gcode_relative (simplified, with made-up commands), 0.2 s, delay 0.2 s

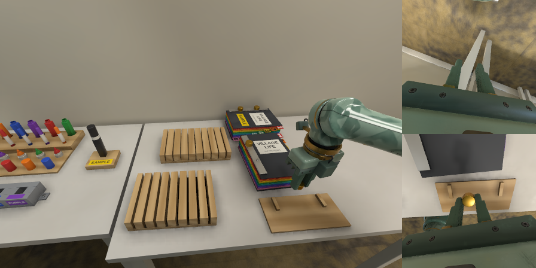R 406 -345 943, 0 -1 -100, 4 -100 1, 24. L 294 149 662, 19 -22 -96, 8 97 -21, 28. Base. Head -12 37. Camera 171 -19 1337, 78 -17 -60, -21 -98 0

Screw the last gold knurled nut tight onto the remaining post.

T1 G91 G1 X11.0 Y4.6 Z5.2 A0.0 B0.1 C8.2 S19.1
